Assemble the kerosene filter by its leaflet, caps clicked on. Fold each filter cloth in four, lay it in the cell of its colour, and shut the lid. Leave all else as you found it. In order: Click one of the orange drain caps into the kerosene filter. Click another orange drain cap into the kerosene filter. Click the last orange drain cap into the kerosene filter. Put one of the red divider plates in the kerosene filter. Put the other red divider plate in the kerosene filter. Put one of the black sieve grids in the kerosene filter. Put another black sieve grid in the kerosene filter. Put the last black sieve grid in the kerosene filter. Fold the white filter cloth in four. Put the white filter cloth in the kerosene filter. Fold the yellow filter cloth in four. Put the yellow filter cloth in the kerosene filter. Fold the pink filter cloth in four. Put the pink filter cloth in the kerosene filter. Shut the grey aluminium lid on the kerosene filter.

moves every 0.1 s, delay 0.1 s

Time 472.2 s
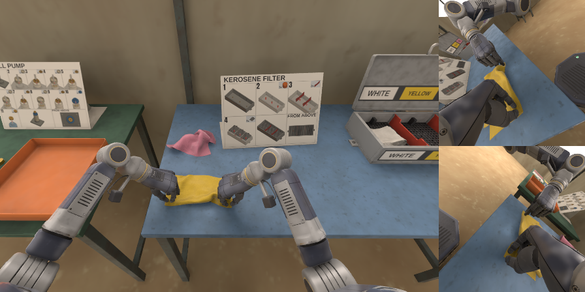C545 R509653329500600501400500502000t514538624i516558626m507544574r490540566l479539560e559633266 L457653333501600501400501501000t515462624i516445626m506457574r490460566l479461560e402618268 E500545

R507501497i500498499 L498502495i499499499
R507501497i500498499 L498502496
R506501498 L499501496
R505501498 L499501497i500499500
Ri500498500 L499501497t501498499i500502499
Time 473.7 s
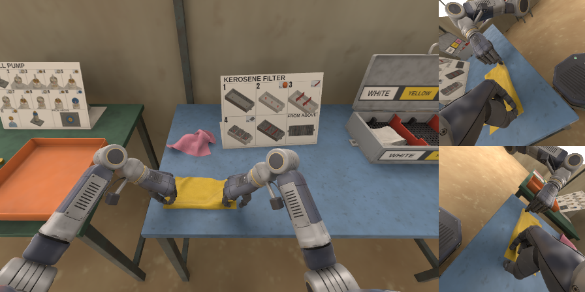C545 R513652327500600500400500502019t515524624i515572624m507544574r490540566l479539560e560633264 L456652331500600500400500502000t515464623i516442624m506457570r490460562l479461556e401619266 E500545

R501484500i500500501 L499482501500499500500i499488501r500500502l500500502
R502482502i500497501 L498480502r500500502l500500502e493490508
R503482503 L496479504500498500500r500500502
R504483505 L494479506500497500500
R506483506 L492480508500496500500
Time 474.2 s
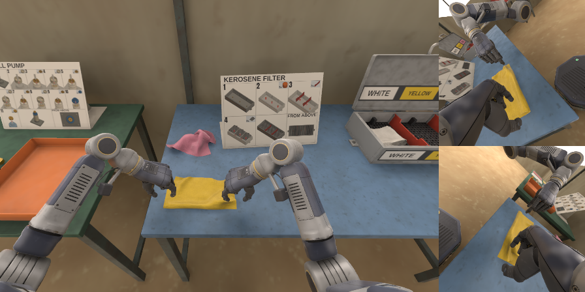C545 R514643329500600501400500502025t515519624i515575625m507544574r490540566l479539560e561631269 L454642333500600500400500499025t515481624i515425626m506457574r490460565l479461560e399615269 E500545

R507483508 L491481509500495500500
R508484508 L492481509500495500500
R507485508 L492482509500496501500
R507487507 L493485507500496501500
R505490506 L494487506500497500500
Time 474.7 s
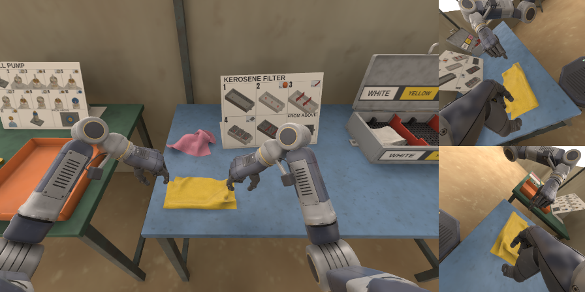C545 R517635333500600500400500502025t515519624i515575625m507544574r490540566l479539560e562627276 L449632338500600500400500491025t515481624i515425626m506457574r490460566l479461560e396609274 E500545

R504493503 L496491504500498500500
R502495501 L498495502
R501498500 L499498500
hold
hold
R498500500t500497500i500503500
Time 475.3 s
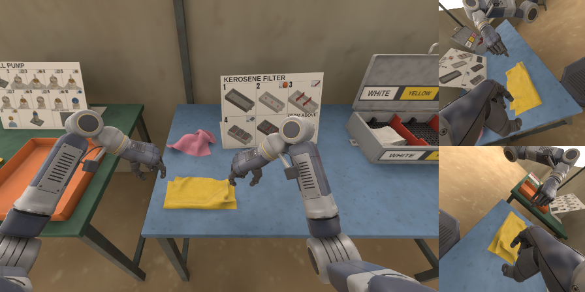C545 R519632335500600500400500502025t515519624i515575625m507544574r490540566l479539560e563625279 L448629340500600500401500488025t515481624i515425626m506457574r490460566l479461560e395607275 E500545

R495501500 L501499499
R489502500
R483504501
R476505503
R472506503
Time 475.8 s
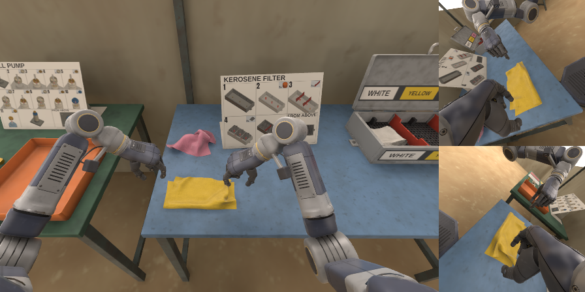C545 R514633336500600500400500502029t515516624i515577625m507544574r490540566l479539560e561625280 L448628340500600500401500488025t515481624i515425626m506457574r490460566l479461560e395607275 E500545

R470506503500500500500
R469507504
R469507504
R470508503
R472511503
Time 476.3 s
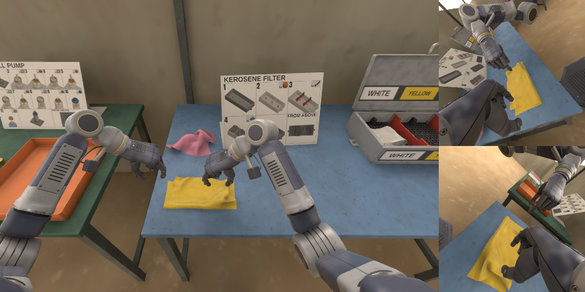C545 R497637338500600500400500502029t515516624i515577625m507544574r490540566l479539560e555623283 L448628340500600500401500488025t515481624i515425626m506457574r490460566l479461560e396607275 E500545

R475515503
R481519502
R486522501
R491522500
R495519500
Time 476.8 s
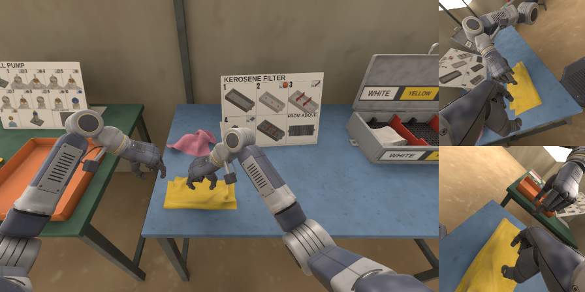C545 R485647341500600500400500502029t515516624i515577625m507544574r490540566l479539560e550623284 L448628340500600500401500488025t515481624i515425626m506457574r490460566l479461560e396607275 E500545

R498512500
R499507500
R500503499
hold
hold
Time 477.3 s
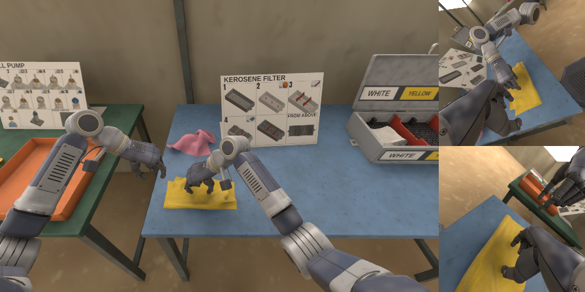C545 R483653341500600500400500502030t515516624i515577625m507544574r490540566l479539560e549624283 L448628340500600500401500488025t515481624i515425626m506457574r490460566l479461560e396607276 E500545

Rt500505500i500497500
Rt500506500i500496500
Ri500496500
R501501499i500496500
Rt500504500i500496500
Ri500496500
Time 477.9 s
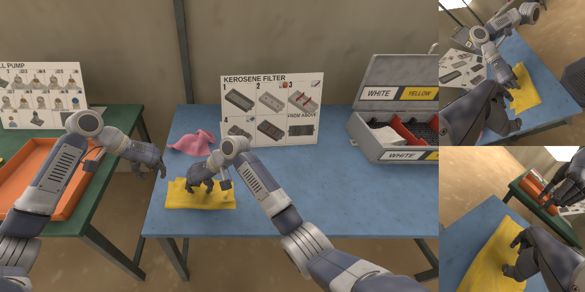C545 R483653341500600500400500502024t514519624i515573625m507544574r490540566l479539560e549624283 L448628340500600500401500488025t515481624i515425626m506457574r490460566l479461560e396607276 E500545

Rt500504500i500496500
Rt501505500i500496500
Ri500496500
Rt500505500i500496500
Rt500505500i500495500
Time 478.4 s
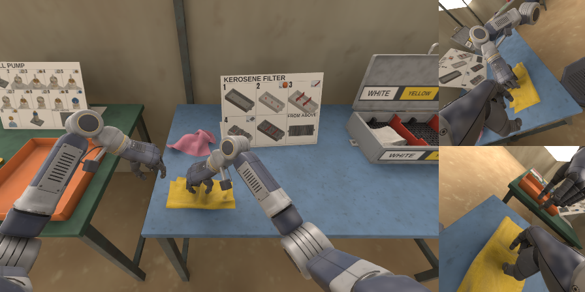C545 R483653341500600500400500502019t515522625i515568625m507544574r490540566l479539560e549624283 L448628340500600500401500488025t515481624i515425626m506457574r490460566l479461560e396607276 E500545

Rt500506500i500495500
Rt500506500i500495500
Rt501506500i501495500
Rt501507500i501495500
Rt501507499i501494500
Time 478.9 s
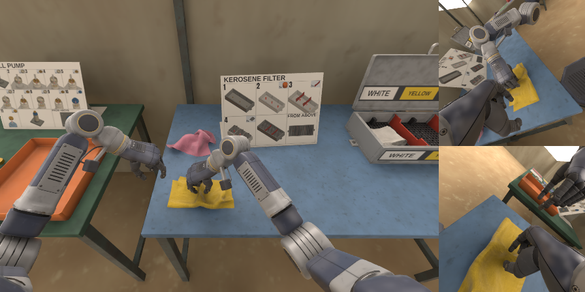C545 R483653341500600500400500502010t515527625i516561626m507544574r490540566l479539560e549624283 L448628340500600500401500488025t515481624i515425626m506457574r490460566l479461560e396607276 E500545

Rt500508499i500494500
Ri500494500
Rt500506499i501493499
Rt500506500i501492499
Rt500506500i501492498
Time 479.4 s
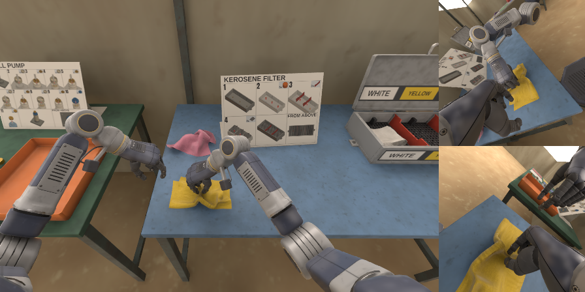C545 R483653341500600500400500502002t515533625i516555626m507544574r490540566l479539560e549624283 L448628340500600500401500488025t515481624i515425626m506457574r490460566l479461560e396607276 E500545

Rt500501499
Rt501511497i502490497r500500499l500500499
Rt502519494i503483493m500500497r500500497l500500497
Rt503525491i504477490l501500497
Rm500500497r500500497
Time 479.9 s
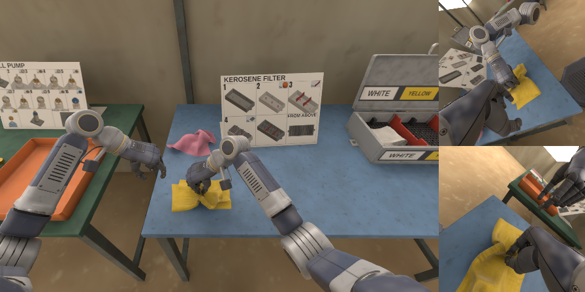C545 R483653341500600500400500502000t515536625i518551625m507544572r491540564l479539558e549624283 L448628340500600500401500488025t515481624i515425626m506457574r490460566l479461560e396607276 E500545

Rt502524491i503477489m500500497r500500497l501501497
Ri504477489m500500497
Rt503525491m500500497r500500497l500500498
Rm500500497r499500497l500500498
Rm500500497l500500498
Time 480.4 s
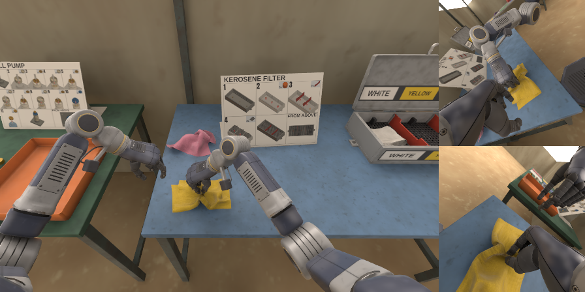C545 R483653341500600500400500502000t514536625i517550625m507544568r491540560l479540554e549624283 L448628340500600500401500488025t515481624i515425626m506457574r490460566l479461560e396607276 E500545

Rm500500497r500501498l500501498
Rm500500497r500501498
Rm500501498l500501499
Rr500501499l500501499
Rm500501499
Rr500502499
hold
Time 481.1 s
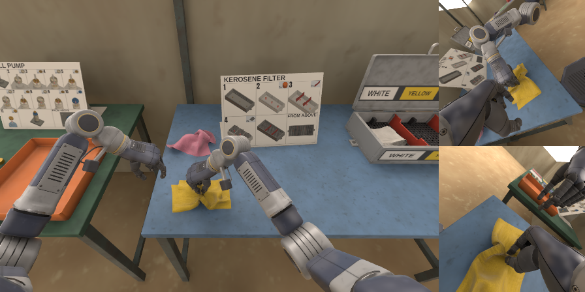C545 R483653341500600500400500502000t514537625i517550625m507545563r490542556l478541551e549624283 L448628340500600500401500488025t515481624i515425626m506457574r490460566l479461560e396607276 E500545

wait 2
R501500499t503527489i505474487
R501498499t504528488i506473486
R501494499
R502488499
R502483499
R502480499
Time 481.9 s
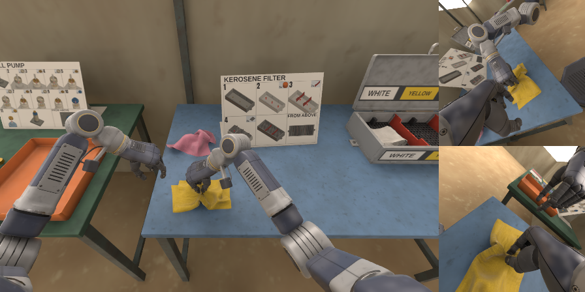C545 R483650341500600500400500502000t514537625i517551625m507545563r490543556l478541551e550623283 L448628340500600500401500488025t515481624i515425626m506457574r490460566l479461560e396607275 E500545

R501480499
R501480499
R501483499
R502486499
R502490499
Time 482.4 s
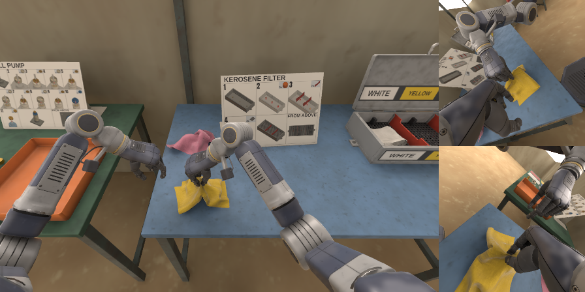C545 R483640341500600500400500502000t514537625i517551625m507545563r490543556l478541551e549621287 L448628340500600500401500488025t515481624i515425626m506457574r490460566l479461560e396607275 E500545

R501494499
hold
hold
R501499499
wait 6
R502497499
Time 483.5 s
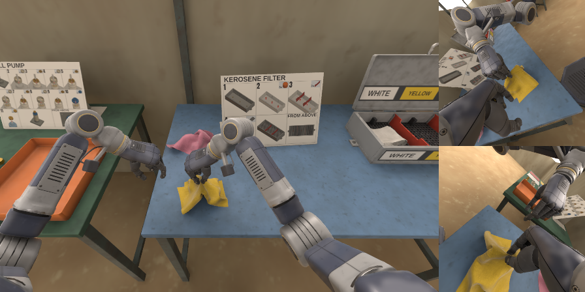C545 R483637341500600500400500502000t514537625i517551625m507545563r490543556l478541551e549620288 L448628340500600500401500488025t515481624i515425626m506457574r490460566l479461560e396607275 E500545

R502495499
R501491499
R501487499
R502482499
R502478499
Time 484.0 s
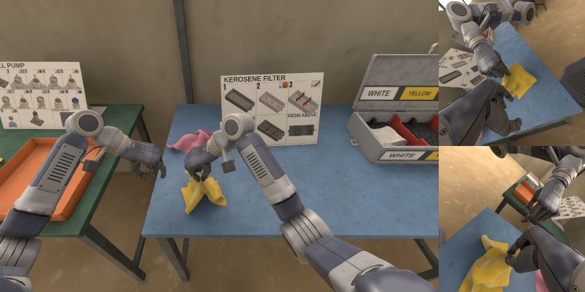C545 R484633341500600500400500502000t514537625i517551625m507545563r490543556l478541551e549619289 L448628340500600500401500488025t515481624i515425626m506457574r490460566l479461560e396607275 E500545

R503477499
R503477499
R504477499
R505478499
R506482499
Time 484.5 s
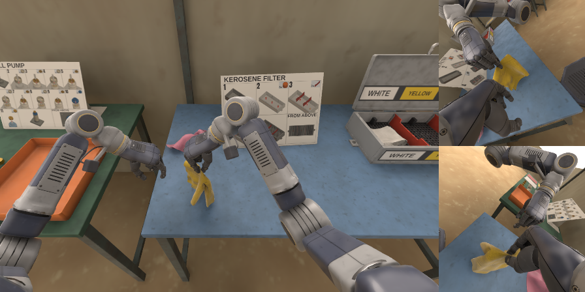C545 R485620341500600500400500502000t514537625i517551625m507545563r490543556l478541551e548614293 L448628340500600500401500488025t515481624i515425626m506457574r490460566l479461560e396607275 E500545

R505486499
R503490499
R502493499
hold
hold
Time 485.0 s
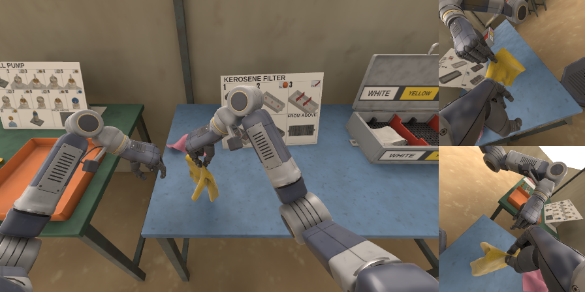C545 R487615341500600500400500502000t514537625i517551625m507545563r490543556l478541551e548611296 L448628340500600500401500488025t515481624i515425626m506457574r490460566l479461560e396607275 E500545

hold
hold
hold
hold
hold
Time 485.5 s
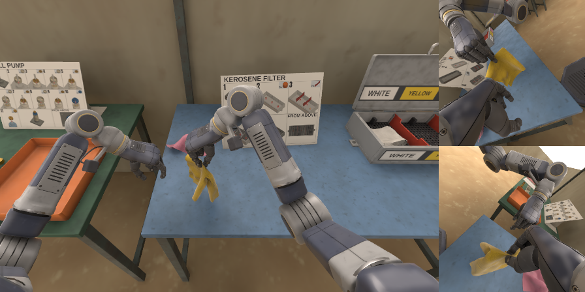C545 R487615341500600500400500502000t514537625i517551625m507545563r490543556l478541551e548611296 L448628340500600500401500488025t515481624i515425626m506457574r490460566l479461560e396607275 E500545

R501499499
hold
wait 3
R502498499 L500498498500499500500
R503496499501502500500 L500497498
R504494499501504500500 L499495497500498500500
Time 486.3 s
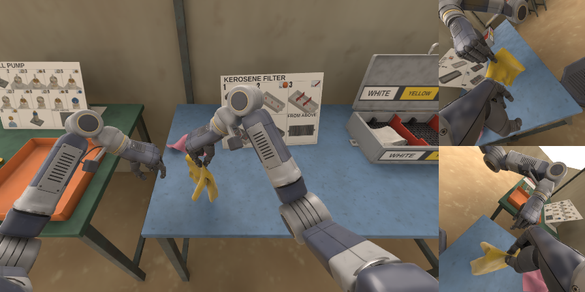C545 R487615341500600500400500502000t514537625i517551625m507545563r490543556l478541551e548611296 L448628340500600500401500488025t515481624i515425626m506457574r490460566l479461560e395607275 E500545

R505492499502506500500 L498493496500497500500
R507489500503508499500e506498502 L497491495500496500500
R508486500503510499500 L496489494500496500500e494496496
R509485500503511499500 L496488494500495500500
R509485500503511499500 L496488494500495500500
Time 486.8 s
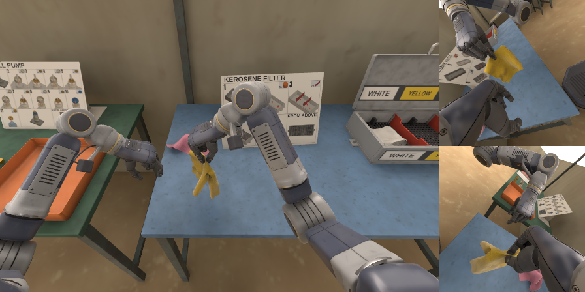C545 R490610341501600504401501515000t514537625i517551625m507545563r490543556l478541551e550611296 L446624338500600500402500482025t515481624i515425626m506457574r490460566l479461560e394607273 E500545

R509485500503510500500 L496488494500495500500
R509485501503510500500 L496488494500495500500
R509485501503511499500 L496488494500495500500
R508486500503510499500 L496489494500496500500
R507488499503508499500 L497490495500496500500
